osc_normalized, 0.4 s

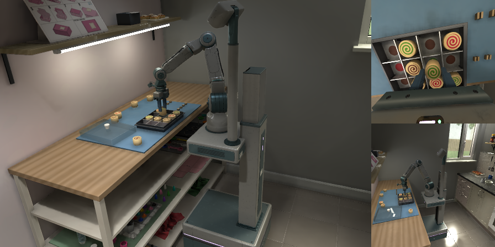R 435 19 91, 0 0 -100, -6 -100 0, 42. Base. Camera -559 1552 781, 44 -80 -40, -89 -46 -6

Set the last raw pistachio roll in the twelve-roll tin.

[0.001, -0.001, -0.181, 0.006, -0.002, 0.007, 0.26, 0.000, 0.000, 0.000]
